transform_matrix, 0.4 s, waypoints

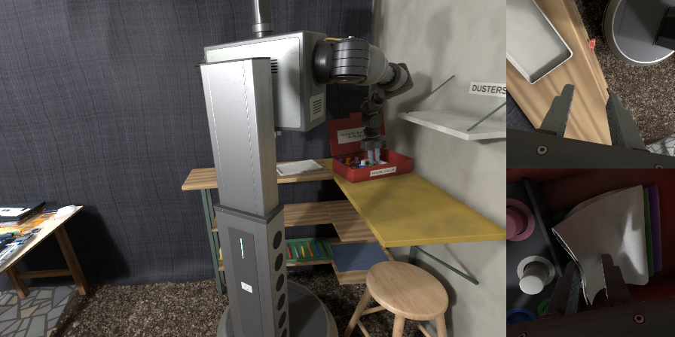R 634 -261 65, 12 -11 -99, 72 -68 16, 26. L 346 136 246, 0 0 -100, -100 3 0, 38. Base. Camera -736 -471 548, 76 54 -36, 55 -83 -8
right matrix: 0.688 0.716 0.117 0.634 0.726 -0.679 -0.112 -0.261 -0.001 0.163 -0.987 0.065; gripper: 0.026
left matrix: -0.033 -0.999 -0.001 0.346 -0.999 0.033 0.003 0.136 -0.003 0.001 -1.000 0.246; gripper: 0.038
base: 0.000 0.000 0.000

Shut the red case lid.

right matrix: 0.688 0.723 0.072 0.633 0.726 -0.684 -0.068 -0.260 0.000 0.099 -0.995 0.096
left matrix: -0.033 -0.999 -0.003 0.346 -0.999 0.033 0.003 0.136 -0.003 0.003 -1.000 0.246
